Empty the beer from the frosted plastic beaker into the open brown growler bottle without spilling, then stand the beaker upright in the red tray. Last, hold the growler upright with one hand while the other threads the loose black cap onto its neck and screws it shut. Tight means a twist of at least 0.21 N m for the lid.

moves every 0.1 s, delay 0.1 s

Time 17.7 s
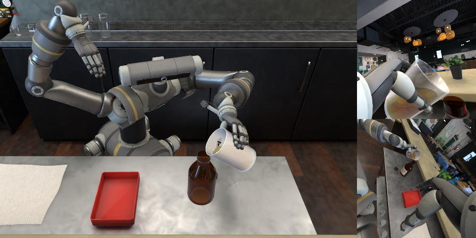C539 R428614465500600500572500430081t513490603i518589604m503590605r489590602l476588586e368636473 L540647404474554420452565559081t511513602i517409604m504415605r489416603l477412585e574659521

hold
Lt502450501r500504501
hold
hold
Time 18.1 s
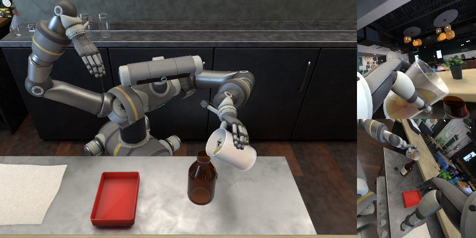C539 R428614465500600500572500430081t513490603i518589604m503590605r489590602l476588586e368636473 L540647404474554420452565559081t512513602i517409604m504415606r489416603l477412585e574659521

hold
hold
hold
hold
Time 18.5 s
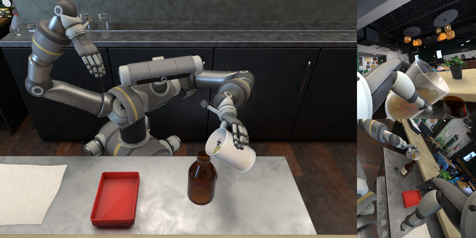C539 R428614465500600500572500430081t513490603i518589604m503590605r489590602l476588586e368636473 L540647404474554420452565559081t512513602i517409604m504415606r489416603l477412585e574659521

hold
hold
hold
hold
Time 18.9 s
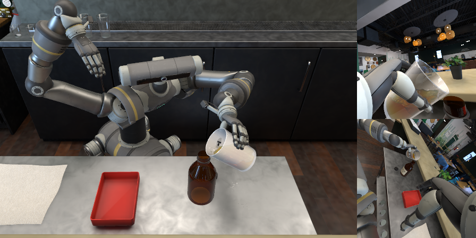C539 R428614465500600500572500430081t513490603i518589604m503590605r489590602l476588586e368636473 L540647404474554420452565559081t512513602i517409604m504415606r489416603l477412585e574659521

hold
hold
Lt502450501m499516500r501503500
hold
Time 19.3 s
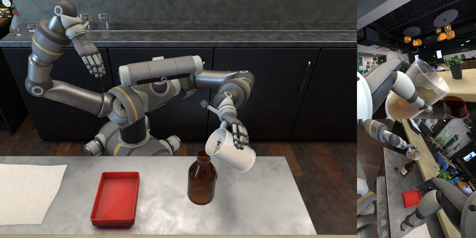C539 R428614465500600500572500430081t513490603i518589604m503590605r489590602l476588586e368636473 L540647404474554420452565559081t512513602i517410604m504415606r489416603l477412585e574659521

hold
hold
Lr500504500
hold
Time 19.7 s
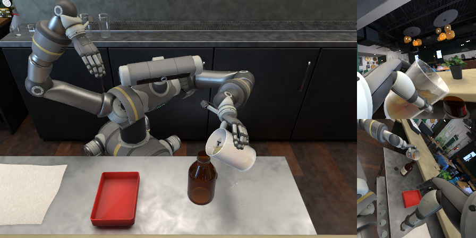C539 R428614465500600500572500430081t513490603i518589604m503590605r489590602l476588586e368636473 L540647404474554420452565559081t513513602i517410604m503415606r490416603l477412585e574659521

hold
Lt500450501r501505501
hold
hold
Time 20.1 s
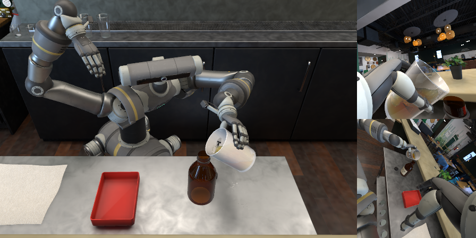C539 R428614465500600500572500430081t513490603i518589604m503590605r489590602l476588586e368636473 L540647404474554420452565559081t513513602i517410604m503415606r489417603l477412585e574659521

hold
hold
hold
hold
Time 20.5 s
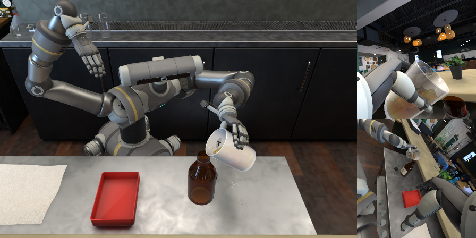C539 R428614465500600500572500430081t513490603i518589604m503590605r489590602l476588586e368636473 L540647404474554420452565559081t513513602i517410604m503415606r490417603l477412585e574659521

hold
hold
hold
hold
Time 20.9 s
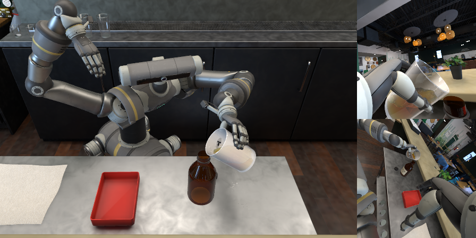C539 R428614465500600500572500430081t513490603i518589604m503590605r489590602l476588586e368636473 L540647404474554420452565559081t512513602i517410604m503415606r490417603l477412585e574659521

hold
hold
hold
Lt500450501i501522505r500504501
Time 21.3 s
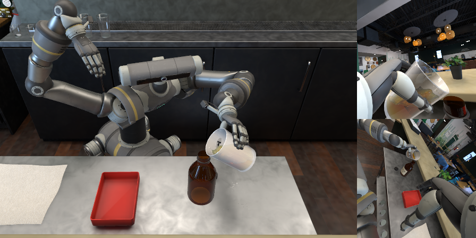C539 R428614465500600500572500430081t513490603i518589604m503590605r489590602l476588586e368636473 L540647404474554420452565559081t512513602i517410604m503415606r490417603l477412585e574659521

hold
hold
hold
hold
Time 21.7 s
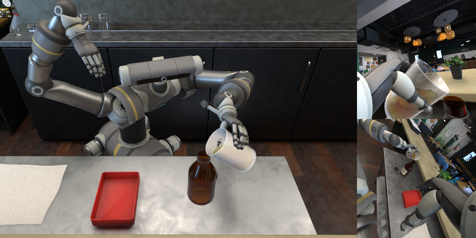C539 R428614465500600500572500430081t513490603i518589604m503590605r489590602l476588586e368636473 L540647404474554420452565559081t511513602i517411604m503415606r490416603l477412585e574659521

hold
hold
hold
hold
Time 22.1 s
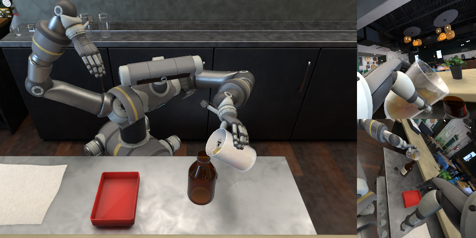C539 R428614465500600500572500430081t513490603i518589604m503590605r489590602l476588586e368636473 L540647404474554420452565559081t511513602i517411604m503415606r490416603l477412585e574659521

hold
Lt503450501i500521504m501516499r499504501
hold
hold
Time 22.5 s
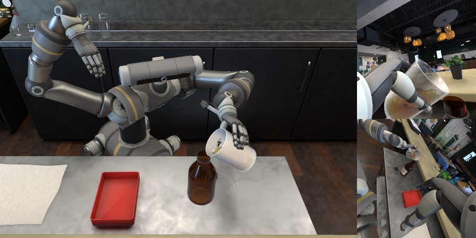C539 R428614465500600500572500430081t513490603i518589604m503590605r489590602l476588586e368636473 L540647404474554420452565559081t512513602i517410604m504415606r489416603l477412585e574659521

hold
hold
hold
hold
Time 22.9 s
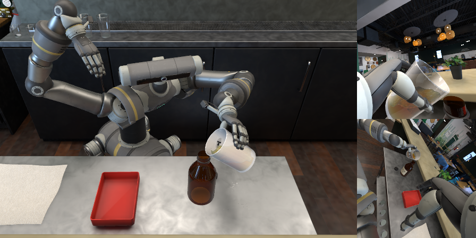C539 R428614465500600500572500430081t513490603i518589604m503590605r489590602l476588586e368636473 L540647404474554420452565559081t513513602i517410604m504416606r489417603l477412585e574659521

hold
hold
hold
hold
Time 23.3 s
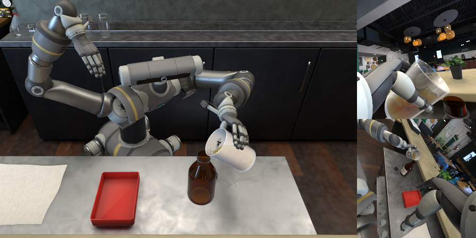C539 R428614465500600500572500430081t513490603i518589604m503590605r489590602l476588586e368636473 L540647404474554420452565559081t513513602i517410604m504416606r489417603l477412585e574659521

hold
Lt500450501r501502500
hold
hold
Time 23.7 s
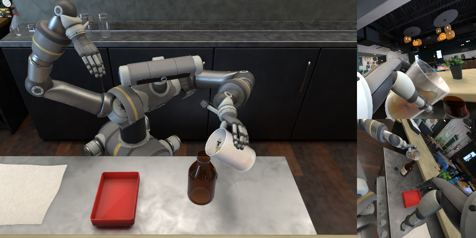C539 R428614465500600500572500430081t513490603i518589604m503590605r489590602l476588586e368636473 L540647404474554420452565559081t513513602i517410604m504416606r489416603l477412585e574659521

hold
hold
hold
hold
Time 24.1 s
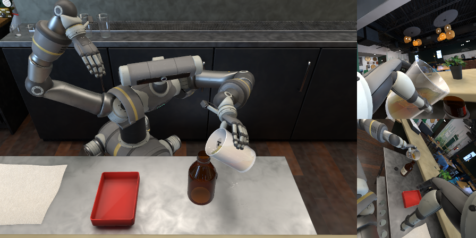C539 R428614465500600500572500430081t513490603i518589604m503590605r489590602l476588586e368636473 L540647404474554420452565559081t512513602i517410604m504416606r489416603l477412585e574659521

Lm499515500r500504500
hold
hold
Lr501505501
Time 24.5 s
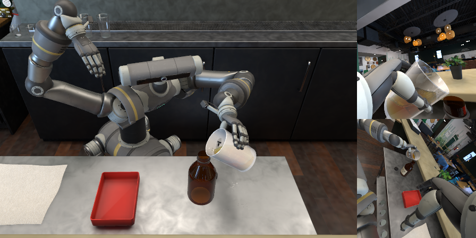C539 R428614465500600500572500430081t513490603i518589604m503590605r489590602l476588586e368636473 L540647404474554420452565559081t512513602i517410604m503416606r489417603l477412585e574659521

hold
hold
hold
hold
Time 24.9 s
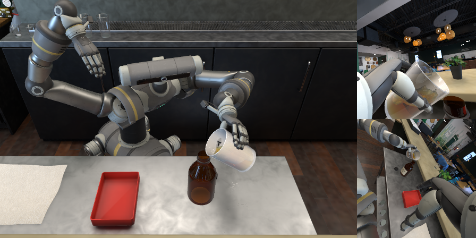C539 R428614465500600500572500430081t513490603i518589604m503590605r489590602l476588586e368636473 L540647404474554420452565559081t512513602i517410604m503416606r489417603l477412585e574659521

hold
hold
hold
hold
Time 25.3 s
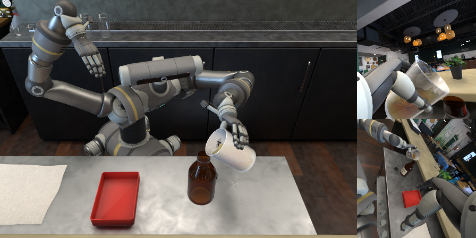C539 R428614465500600500572500430081t513490603i518589604m503590605r489590602l476588586e368636473 L540647404474554420452565559081t512513602i517410604m503416606r489417603l477412585e574659521

hold
hold
hold
hold
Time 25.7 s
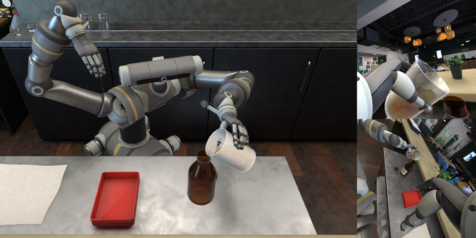C539 R428614465500600500572500430081t513490603i518589604m503590605r489590602l476588586e368636473 L540647404474554420452565559081t512513602i517410604m503416606r490417603l477412585e574659521

hold
hold
hold
hold
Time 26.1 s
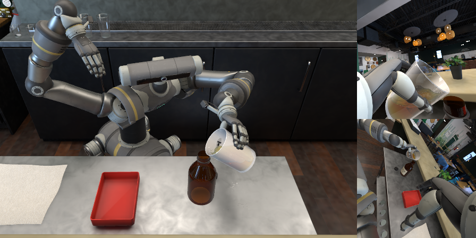C539 R428614465500600500572500430081t513490603i518589604m503590605r489590602l476588586e368636473 L540647404474554420452565559081t512513602i517410604m503416606r490417603l477412585e574659521

hold
hold
hold
Lt502449501i500520505r500504500
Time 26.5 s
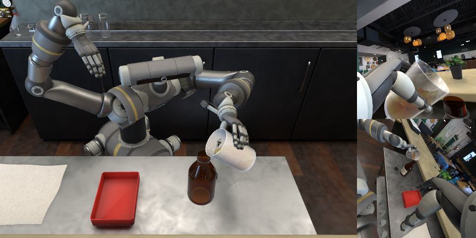C539 R428614465500600500572500430081t513490603i518589604m503590605r489590602l476588586e368636473 L540647404474554420452565559081t512513602i517410604m503416606r490417603l477412585e574659521

hold
hold
Lm501517499r500506501
hold
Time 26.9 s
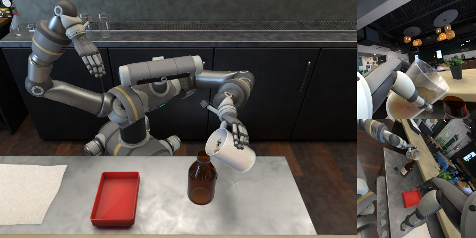C539 R428614465500600500572500430081t513490603i518589604m503590605r489590602l476588586e368636473 L540647404474554420452565559081t513511603i516410604m503415606r489416602l477412585e574659521

hold
hold
hold
Lt499451500
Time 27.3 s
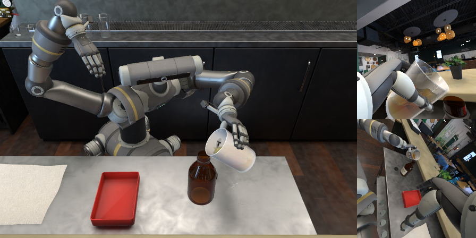C539 R428614465500600500572500430081t513490603i518589604m503590605r489590602l476588586e368636473 L540647404474554420452565559081t514511603i516410604m504415605r489416603l477412585e574659521

hold
hold
hold
hold
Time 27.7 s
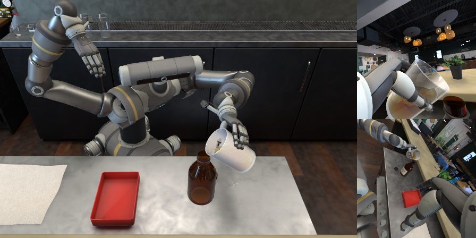C539 R428614465500600500572500430081t513490603i518589604m503590605r489590602l476588586e368636473 L540647404474554420452565559081t513511603i517410604m504415605r489416603l477412585e574659521

hold
hold
Lt498451500i502520505
hold
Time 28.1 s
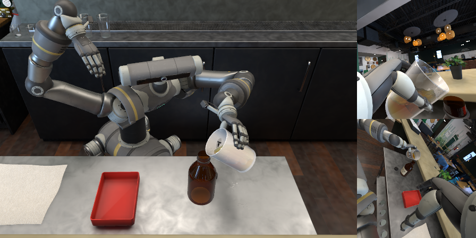C539 R428614465500600500572500430081t513490603i518589604m503590605r489590602l476588586e368636473 L540647404474554420452565559081t513511603i517410604m504415605r489416603l477412585e574659521

hold
hold
hold
hold
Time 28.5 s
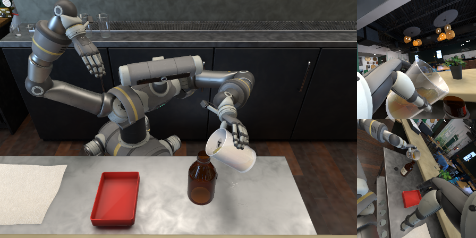C539 R428614465500600500572500430081t513490603i518589604m503590605r489590602l476588586e368636473 L540647404474554420452565559081t511511603i518409604m504414605r489416602l477412585e574659521

Lt502451501
hold
hold
hold
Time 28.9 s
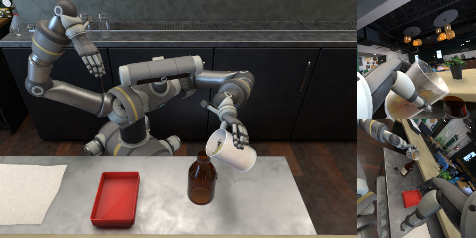C539 R428614465500600500572500430081t513490603i518589604m503590605r489590602l476588586e368636473 L540647404474554420452565559081t511511603i518410604m504415605r489416603l477412585e574659521

hold
hold
hold
Lt502452501i499520505
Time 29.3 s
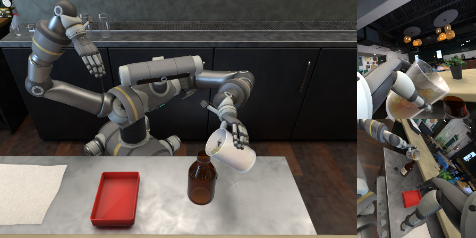C539 R428614465500600500572500430081t513490603i518589604m503590605r489590602l476588586e368636473 L540647404474554420452565559081t512511603i518410604m504415605r489416603l477412585e574659521

hold
hold
hold
hold
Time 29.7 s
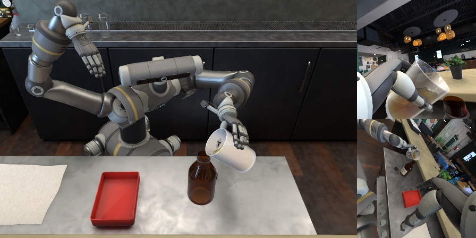C539 R428614465500600500572500430081t513490603i518589604m503590605r489590602l476588586e368636473 L540647404474554420452565559081t513511603i517410604m504415605r489416603l477412585e574659521

hold
hold
hold
hold
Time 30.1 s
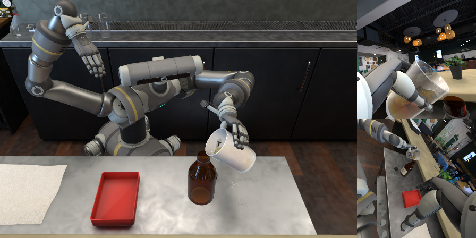C539 R428614465500600500572500430081t513490603i518589604m503590605r489590602l476588586e368636473 L540647404474554420452565559081t513511603i517410604m504415605r489416603l477412585e574659521

hold
hold
Lt499452501m500518500r501506501
hold
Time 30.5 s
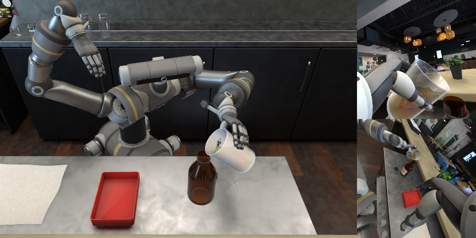C539 R428614465500600500572500430081t513490603i518589604m503590605r489590602l476588586e368636473 L540647404474554420452565559081t513511603i517410604m504415605r489416603l477412585e574659521

hold
hold
hold
hold
